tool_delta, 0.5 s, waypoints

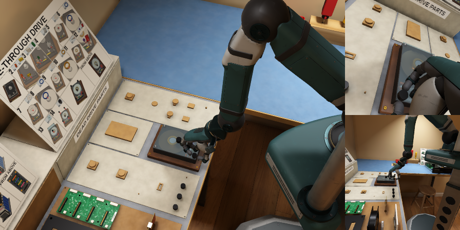R 72 1103 692, 2 97 -25, -75 18 63, 13, tips 17 27 106, 17 66 108, 7 44 74. Base. Camera 1145, 0 79 62, 100 0 0

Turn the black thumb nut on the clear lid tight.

R497504498501451430501t500500500i500501500m500500500
